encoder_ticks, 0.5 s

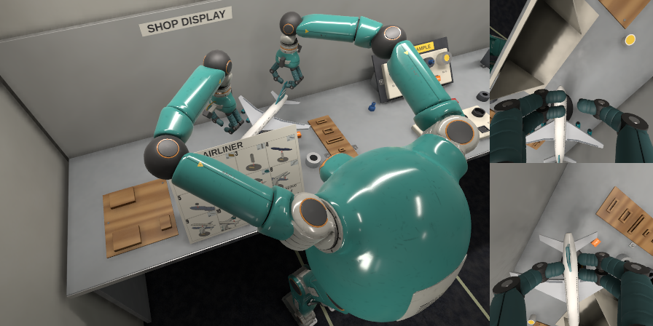R joints 118 39 -96 59 -62 88 16, 575 -96 208, -2 1 -100, -90 -43 1, 17, tips 0 -18 129, 12 16 131, -12 16 130. L joints 113 70 -81 99 -69 94 79, 463 216 242, 0 0 -100, 90 43 0, 14, tips 0 16 129, 12 -15 130, -12 -15 130. Torso joints 473. Base. Camera -160 471 930, 54 -28 -80, -49 -87 -3
3390,2487,955,2721,1339,3046,2231,17,0,-18,129,12,16,131,-12,16,130,3329,2844,1125,3172,1264,3113,2943,14,0,16,129,12,-15,130,-12,-15,130,473,0,0,2048

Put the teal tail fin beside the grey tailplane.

3421,2662,964,2875,1338,3081,2223,17,0,-18,129,12,17,131,-12,16,130,3329,2844,1124,3172,1264,3113,2943,14,0,16,129,12,-15,130,-12,-15,130,473,0,0,2048
